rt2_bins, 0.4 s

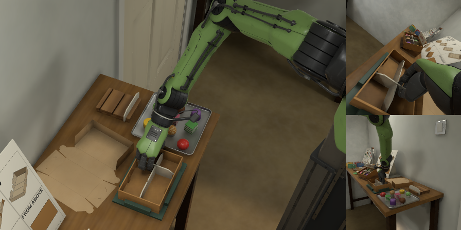R 216 -487 848, 8 -10 -99, 96 27 5, 5, tips 15 35 124, 24 55 126, 6 57 125, -10 42 57. Base. Camera 914 72 2074, -54 -39 -75, -65 75 8

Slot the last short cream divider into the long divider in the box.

0 128 128 128 128 128 128 225 128 129 128 128 131 128 128 129 128 128 128 132 128 128 128
